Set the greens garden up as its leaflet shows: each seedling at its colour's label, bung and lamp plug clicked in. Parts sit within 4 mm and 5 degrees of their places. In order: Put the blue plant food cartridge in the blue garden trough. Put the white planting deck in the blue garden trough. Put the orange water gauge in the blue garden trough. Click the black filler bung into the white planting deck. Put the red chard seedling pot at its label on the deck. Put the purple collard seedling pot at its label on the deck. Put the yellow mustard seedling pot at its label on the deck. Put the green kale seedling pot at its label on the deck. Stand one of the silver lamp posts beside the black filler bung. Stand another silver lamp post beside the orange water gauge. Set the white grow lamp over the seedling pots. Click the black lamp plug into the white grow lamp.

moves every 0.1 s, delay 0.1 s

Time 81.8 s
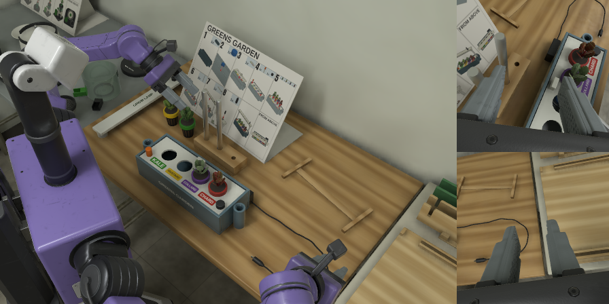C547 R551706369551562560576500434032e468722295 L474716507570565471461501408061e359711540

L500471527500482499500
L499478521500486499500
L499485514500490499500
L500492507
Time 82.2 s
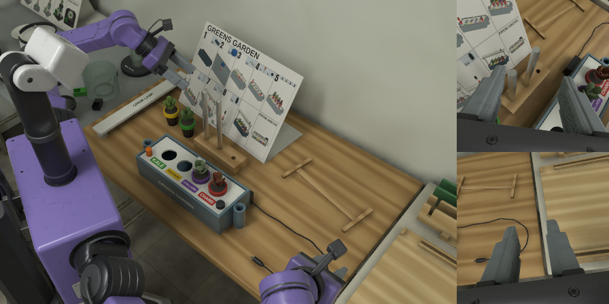C547 R551707369551562560576500434032e468722295 L473706517575564486482500402061e359709540

L500497503500498500500
hold
L500500500
hold
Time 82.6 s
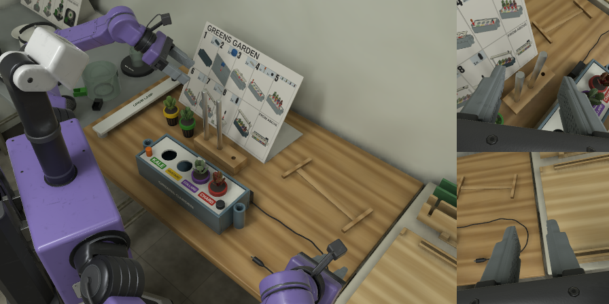C547 R551707369551562560576500434032e468722295 L473704519576564490487500401061e359708540

B496500504
B486500517
B471499535
R496497500 L494498500 B458498549
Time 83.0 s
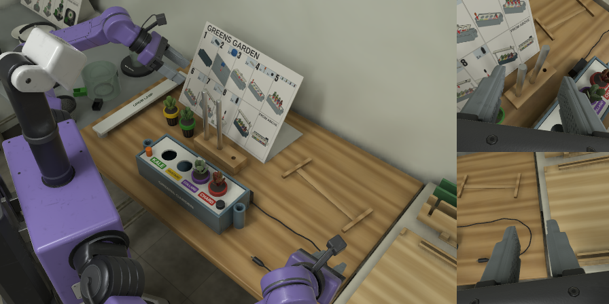C547 R550707373549562561578501437032e468722296 L467704520576564493490500400061e354708538

B450498557
R497498499 B448498559
B451498558
B459498550
